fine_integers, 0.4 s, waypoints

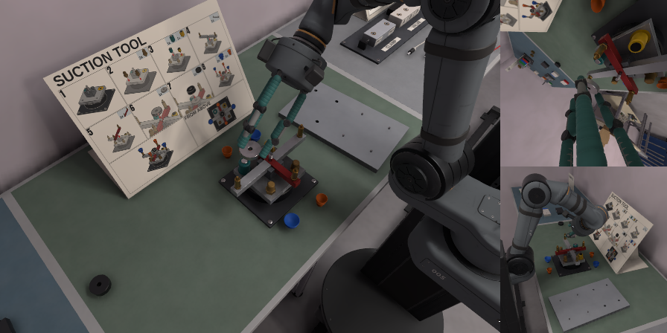R 258 -428 171, 77 7 -64, -63 -6 -77, 49. Camera 550 -136 675, -41 -41 -82, -71 70 0
25844,-42798,17091,-17646,16002,-7586,4899

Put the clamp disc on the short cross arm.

22121,-40909,15463,-17300,16544,-7690,1102
